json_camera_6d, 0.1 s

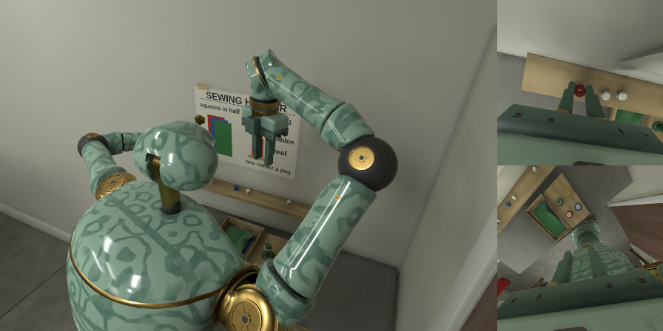R 36 -21 774, 0 85 53, 63 42 -65, 30. L -241 31 1350, 13 64 76, 91 23 -35, 20. Base. Camera 1749, 1 -85 -53
{"right": {"position": [0.036, -0.021, 0.774], "rotation": [0.774, -0.335, 0.537, 0.633, 0.415, -0.653], "gripper": 0.030}, "left": {"position": [-0.241, 0.031, 1.350], "rotation": [0.401, -0.736, 0.545, 0.907, 0.233, -0.352], "gripper": 0.020}, "base": [0.000, 0.000, 0.000]}

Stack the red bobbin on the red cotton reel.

{"right": {"position": [0.036, -0.021, 0.774], "rotation": [0.774, -0.335, 0.537, 0.633, 0.415, -0.653], "gripper": 0.030}, "left": {"position": [-0.244, 0.042, 1.323], "rotation": [0.401, -0.735, 0.547, 0.907, 0.234, -0.351], "gripper": 0.017}, "base": [0.000, 0.000, 0.000]}
